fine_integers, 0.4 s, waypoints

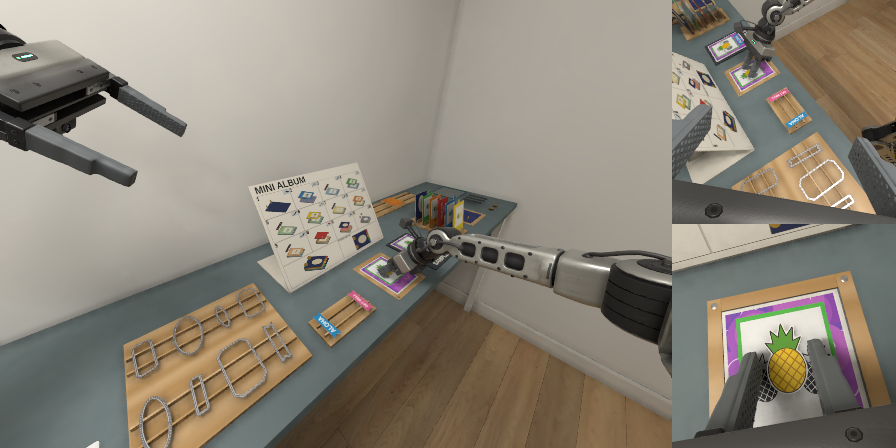R 647 -226 820, 54 40 -74, 60 -80 0, 38. L 440 178 1204, 13 -78 -61, -95 8 -31, 110. Base. Camera 131 -11 1245, 88 -10 -46, -12 -99 0
64718,-22622,82017,-26027,-8604,-9977,3798,44036,17759,120449,15468,-19584,10756,11000,0,0,0

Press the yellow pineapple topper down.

64756,-22637,83557,-26036,-8588,-9975,3798,44036,17758,120448,15468,-19584,10756,11000,7,0,1
